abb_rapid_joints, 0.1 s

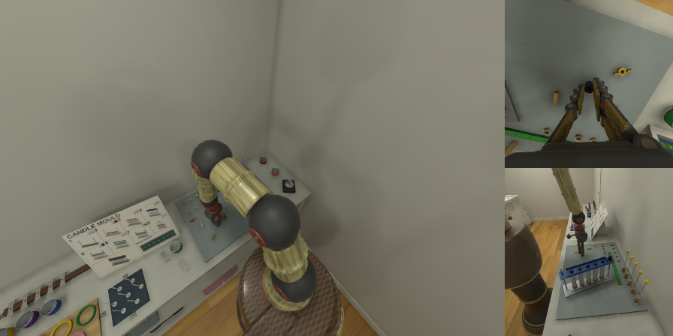R joints -7 26 47 91 -1 15 -11, 505 58 55, 0 -1 -100, -33 95 -1, 18. Torso joints 429. Base. Camera 42 146 1057, 52 -39 -76, -60 -80 0
MoveAbsJ [-7.1,26.2,47.3,91.3,-1.2,14.9,-10.8], vmax, fine, tool0;
g_MoveTo 17.8;
Set_torso [428.7];
Set_base [0.0,0.0,0.0];

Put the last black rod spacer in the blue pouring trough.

MoveAbsJ [-5.6,22.9,46.8,93.9,-1.0,16.2,-12.5], vmax, fine, tool0;
g_MoveTo 14.1;
Set_base [-0.1,-0.1,0.0];
